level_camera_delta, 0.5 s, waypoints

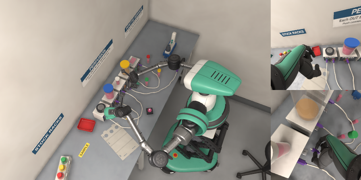R -91 1561 1044, -39 87 -31, 42 46 78, 3, tips 18 34 106, 20 58 108, 6 45 63, -10 43 56, -22 42 51. L -193 1334 711, 2 93 37, 100 0 -5, 16, tips 17 -25 107, 17 -69 108, 6 -44 74, -10 -40 66, -21 -39 60. Base. Camera 1594, -2 83 55, 100 3 0

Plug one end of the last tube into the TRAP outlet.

R496500504500500500497t501510495i501489493m500499501r500499500l501499501 L501499500499500500501t500500500i500500500m500500500r500500500l501500499 B500499500
